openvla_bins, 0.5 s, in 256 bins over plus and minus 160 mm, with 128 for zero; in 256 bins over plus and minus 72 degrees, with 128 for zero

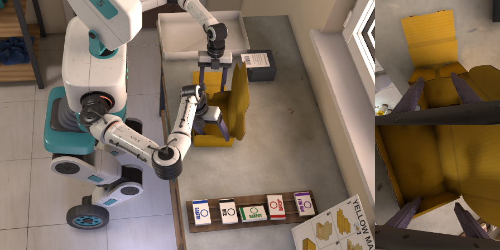R 105 43 1834, 35 58 74, 87 8 -48, 92. L 98 -146 1948, -5 77 64, 100 3 4, 74. Base. Camera 1613, 7 -55 -83

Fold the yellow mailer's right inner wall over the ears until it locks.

130 133 135 120 112 111 184 128 128 127 128 128 128 151 128 128 128
